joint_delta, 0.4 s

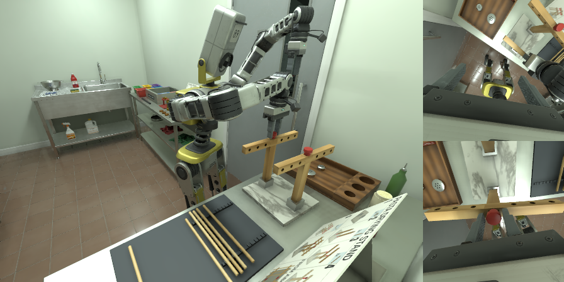R joints 107 22 -87 101 -73 96 -84, 386 -36 282, -1 0 -100, -26 -97 0, 37. L joints 157 22 -126 78 -32 103 -137, 380 136 501, 0 0 -100, 0 -100 0, 110. Torso joints 479. Base. Camera 604 -780 602, -52 73 -44, 81 58 0

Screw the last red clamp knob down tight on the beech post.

R500500500500500500500463 B500500500
